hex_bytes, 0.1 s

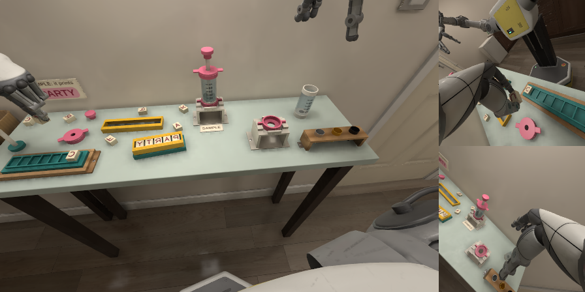R 193 111 405, 0 100 0, -35 0 94, 104, tips 9 -10 133, 25 112 135, 7 113 135, -11 113 131. L -458 308 380, 11 99 -1, -91 11 41, 13, tips 15 -31 134, 16 -71 135, 7 -49 68, -11 -47 60. Base. Camera 448, 0 75 67, 100 0 0

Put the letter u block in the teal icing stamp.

80080080080080080000080080080080080080080080080080080080080C7F180C8128048EBFFF800800800800800800800800800800800800800800800
